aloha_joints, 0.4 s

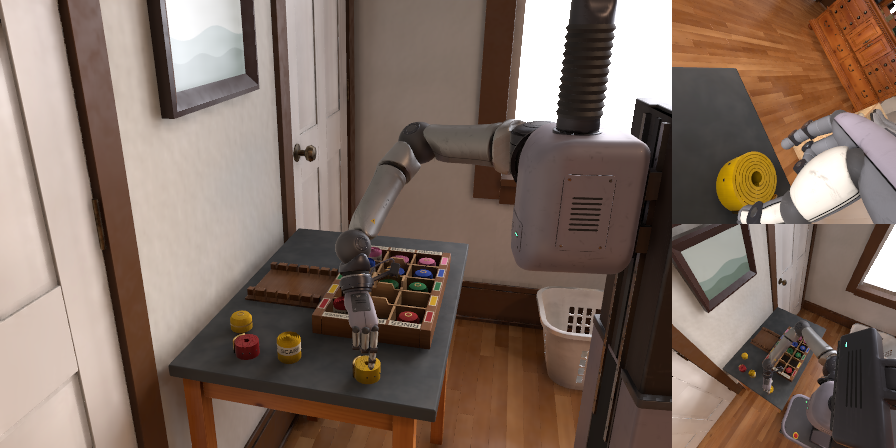R joints 87 44 58 107 116 35 114, 370 -30 56, 0 0 -100, -26 97 0, 43, tips 13 2 105, 13 77 105, 5 37 62, -8 34 55. Torso joints 767. Base. Camera 281 902 679, 14 -92 -36, -99 -15 -2
[1.510, 0.766, 1.020, 1.866, 2.023, 0.603, 1.995, 0.53, 0.013, 0.002, 0.105, 0.013, 0.077, 0.105, 0.005, 0.037, 0.062, -0.008, 0.034, 0.055, 0.767, 0.000, 0.000, 0.000]

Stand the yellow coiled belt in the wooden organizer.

[1.433, 0.734, 1.014, 1.798, 2.020, 0.562, 1.942, 0.53, 0.013, 0.001, 0.105, 0.013, 0.078, 0.105, 0.005, 0.036, 0.061, -0.008, 0.034, 0.055, 0.767, 0.000, 0.000, 0.000]
